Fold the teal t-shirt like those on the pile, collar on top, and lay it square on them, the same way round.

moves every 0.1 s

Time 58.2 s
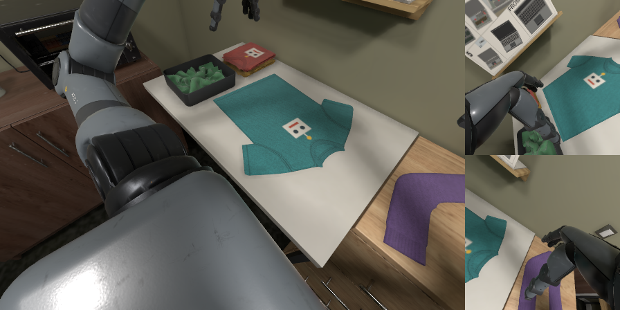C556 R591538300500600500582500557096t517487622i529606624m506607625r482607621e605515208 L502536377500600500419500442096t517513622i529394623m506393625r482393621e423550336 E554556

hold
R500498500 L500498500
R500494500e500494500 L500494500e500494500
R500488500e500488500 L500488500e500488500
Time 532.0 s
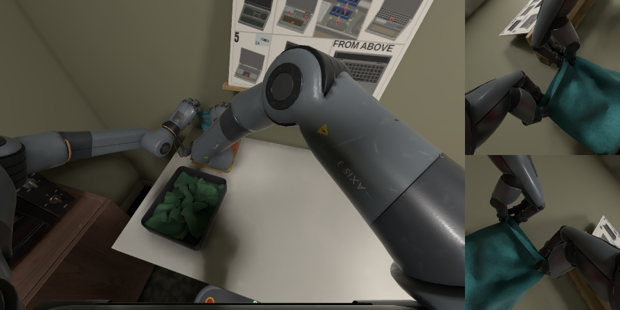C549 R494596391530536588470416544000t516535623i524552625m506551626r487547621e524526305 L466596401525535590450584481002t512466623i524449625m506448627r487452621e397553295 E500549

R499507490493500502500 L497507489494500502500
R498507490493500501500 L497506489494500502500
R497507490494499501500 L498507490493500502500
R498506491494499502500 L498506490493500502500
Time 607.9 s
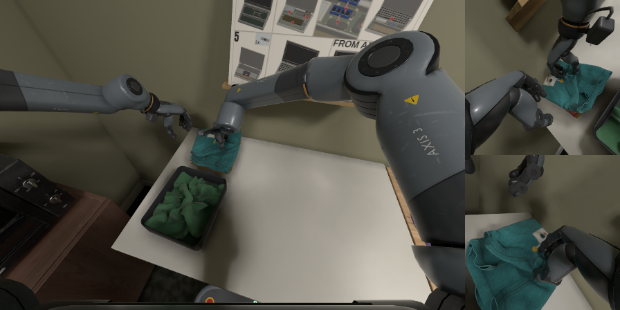C549 R489623377500600500477500597035t517521623i526572624m506572625r485572621e555525311 L452600374502600503436503424039t517481623i526426625m506426625r485426621e396515287 E500549

Rt500504500i500496500m500495500r500495500
Rt500503500i500496500m500495500r500495500
Rt500503500i500496500m500495500r500495500
Rt500503500i500496500m500495500r500495500
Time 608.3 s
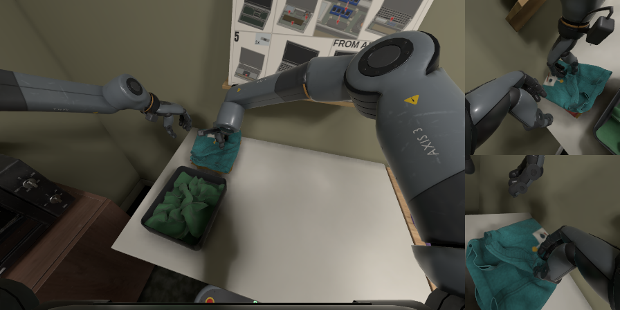C549 R489623377500600500478500597025t517525623i525567624m506565625r486566621e555525311 L452600374502600503436503424039t517481623i526426625m506426625r485426621e396515287 E500549

Rt500503500i500496500m500495500r500495500
Rt500504500i500496500m500495500r500495500
Ri500496500m500495500r500495500
Rt500504500i500496500m500494500r500495500
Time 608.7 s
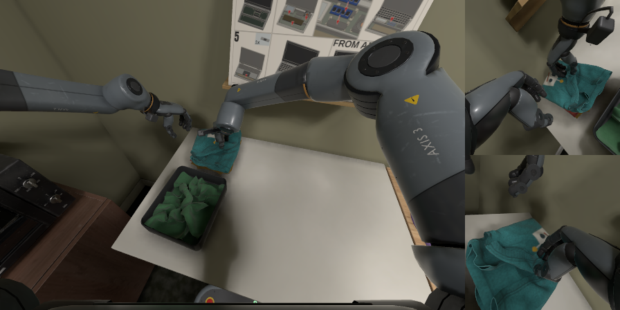C549 R489623377500600500478500597016t517529623i525563624m506559625r486560621e555525311 L452600374502600503436503424039t517481623i526426625m506426625r485426621e396515287 E500549

Rt500504500i500496500m500494500r500495500
Rt500504500i500496500m500494499r500495500
Rt499504500i500496500m500494499r500495500
Rt499504500i500496500m500495500r500495500
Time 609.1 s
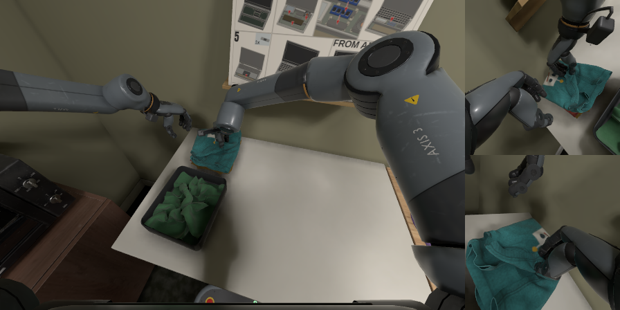C549 R489623377500600500478500597005t517533623i524558624m506552624r487554621e555525311 L452600374502600503436503424039t517481623i526426625m506426625r485426621e396515287 E500549

Rt500504500i500496500m500495500r500495500
Rt500505500i500495500r500495500
Rt500506500i500495500
Rt500507500i499495500
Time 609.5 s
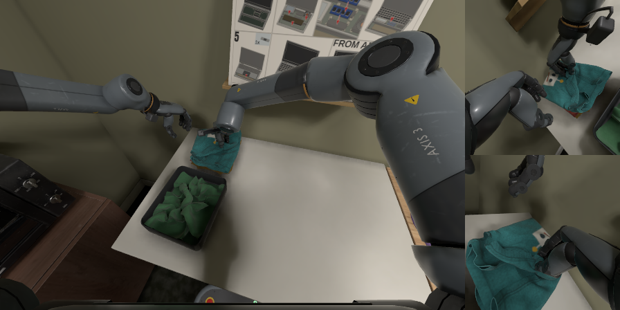C549 R489623377500600500478500597001t516534624i524554625m506550626r487548621e555525311 L452600374502600503436503424039t517481623i526426625m506426625r485426621e396515287 E500549

Rt500503499i499494499
Rt502518494i499491497m500493497
Rt504532487i499484493m500489495
Rt506542479i498479489m500486492
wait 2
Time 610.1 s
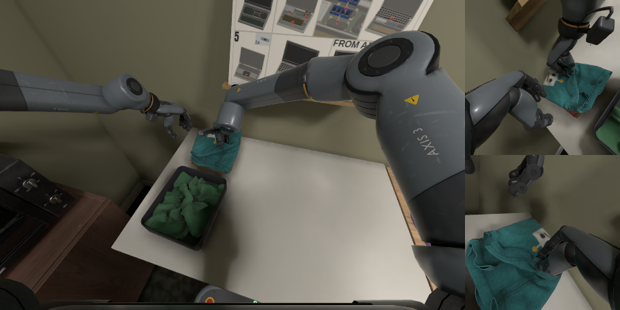C549 R489623377500600500478500597000t516536625i524550625m506551626r487547621e555525311 L452600374502600503436503424039t517481623i526426625m506426625r485426621e396515287 E500549

hold
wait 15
R501499498501500500500
R502498496502500500500
R502497495503500501500
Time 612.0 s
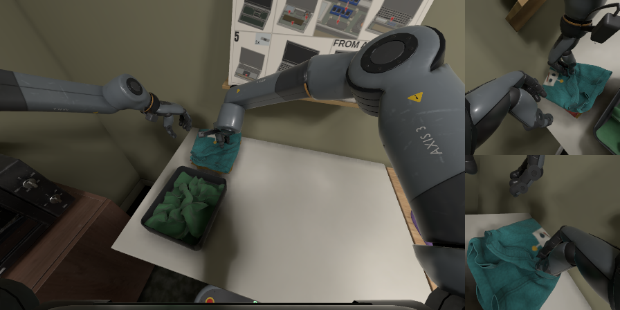C549 R489622376500600502478498597000t516536625i524550625m506551626r487547621e555524310 L452600374502600503436503424039t517481623i526426625m506426625r485426621e396515287 E500549

R502497494504501501500
R502497493504501501500
R502497492504501501500
R502497493505501501500
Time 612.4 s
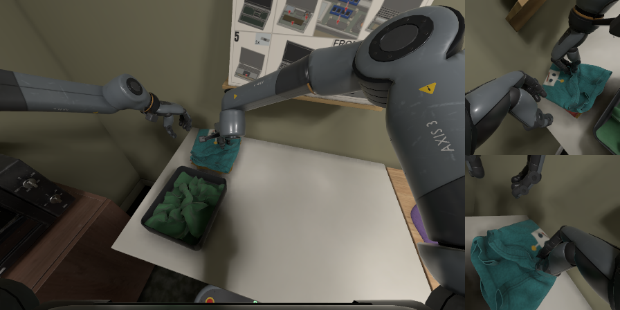C549 R490621373498600507479492597000t516536625i524550625m506551626r487547621e555519309 L452600374502600503436503424039t517481623i526426625m506426625r485426621e396515287 E500549

R503498492505500500500
R503499491505500500500
R503500491506501501500e497493498
R503501492506501501500e498495498
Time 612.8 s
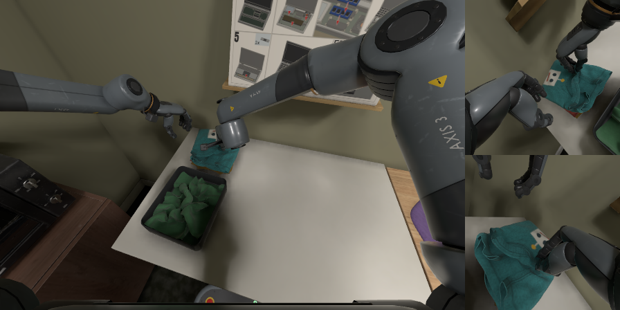C549 R491621370496598517480483596000t516536625i524550625m506551626r487547621e554516308 L452600374502600503436503424039t517481623i526426625m506426625r485426621e396515287 E500549

R503501491506501501500e500498499
R503502491505501501500e501500500 L500500500
R503501492505501501500
R503502492505501501500
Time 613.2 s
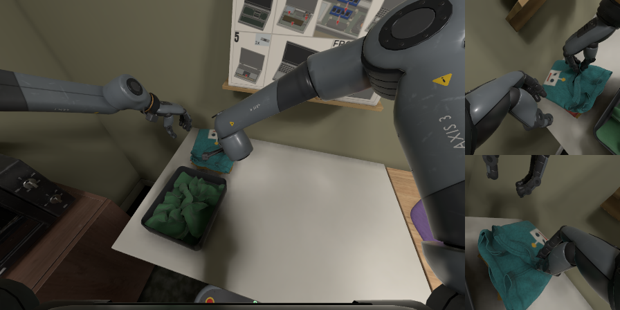C549 R492621367495597525481475595000t516536625i524550625m506551626r487547621e554515307 L452600374502600503436503424039t517481623i526426625m506426625r485426621e396515287 E500549

R502503493506501501500
R502503493505501501500
R502503493505501501500
R502502494505501501500
